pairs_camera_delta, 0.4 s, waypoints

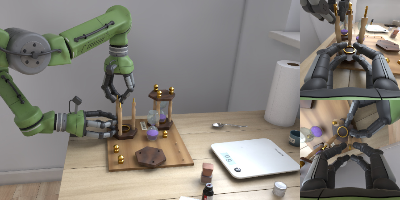R -105 -9 942, -4 91 41, -98 -12 18, 14, tips 18 -15 146, 18 14 146, -18 8 145, -18 -8 145. L -126 83 926, 94 7 32, 27 40 -88, 13, tips 18 15 146, 18 -15 146, -18 -15 146, -18 15 146. Base. Camera 506, 4 -91 -41

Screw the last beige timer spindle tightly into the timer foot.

R: position x=-14 y=+1 z=-3 rotation rx=+1.8 ry=-45.5 rz=-20.4 grip=+7 thumb thumb_x=+0 thumb_y=-3 thumb_z=+1 index index_x=+0 index_y=+3 index_z=+0 middle middle_x=+0 middle_y=+10 middle_z=+1 ring ring_x=+0 ring_y=-9 ring_z=+1 | L: position x=-3 y=+7 z=+7 rotation rx=-0.2 ry=-0.6 rz=+0.9 grip=+1 index index_x=+0 index_y=-1 index_z=+1 middle middle_x=+0 middle_y=-2 middle_z=+1 ring ring_x=+0 ring_y=+1 ring_z=+1 | base forward=+0 left=+0 turn_left=+0.0
